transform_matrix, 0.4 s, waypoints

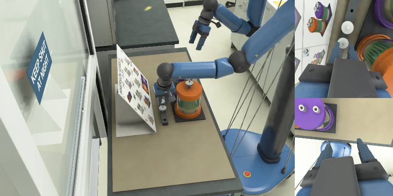R 406 -158 219, 32 8 -95, 27 -96 1, 70. L 627 138 89, 2 -24 -97, -100 -10 0, 25. Base. Camera 765 1217 1026, -4 -77 -64, -99 10 -5
right matrix: 0.909 0.272 0.316 0.406 0.260 -0.962 0.081 -0.158 0.326 0.009 -0.945 0.219; gripper: 0.070
left matrix: 0.095 -0.995 0.024 0.627 -0.967 -0.098 -0.236 0.138 0.237 -0.001 -0.972 0.089; gripper: 0.025
base: 0.000 0.000 0.000

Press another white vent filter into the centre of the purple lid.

left matrix: 0.095 -0.995 0.024 0.628 -0.967 -0.098 -0.236 0.137 0.237 -0.001 -0.971 0.085
